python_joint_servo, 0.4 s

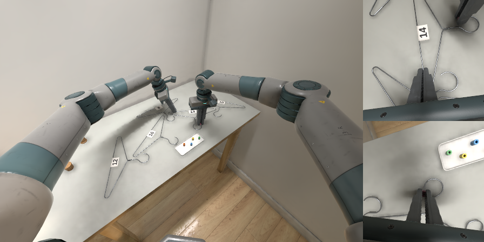R joints 86 10 -100 66 -89 78 -143, 713 -30 13, 0 0 -100, -33 94 0, 9. L joints 75 22 -77 56 -90 73 -46, 797 129 16, 9 -36 -93, -97 -24 0, 1. Torso joints 661. Base. Camera 138 10 589, 70 8 -71, 11 -99 0
right.servo_j([1.503, 0.182, -1.748, 1.153, -1.560, 1.369, -2.504])
right.gripper.move(0.009)
left.servo_j([1.310, 0.392, -1.339, 0.977, -1.572, 1.267, -0.811])
left.gripper.move(0.001)
torso.move(0.661)
base.move(0.000, 0.000, 0.000)

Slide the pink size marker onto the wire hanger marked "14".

right.servo_j([1.501, 0.196, -1.747, 1.182, -1.563, 1.365, -2.600])
right.gripper.move(0.000)
left.servo_j([1.310, 0.391, -1.339, 0.976, -1.572, 1.267, -0.812])
left.gripper.move(0.000)
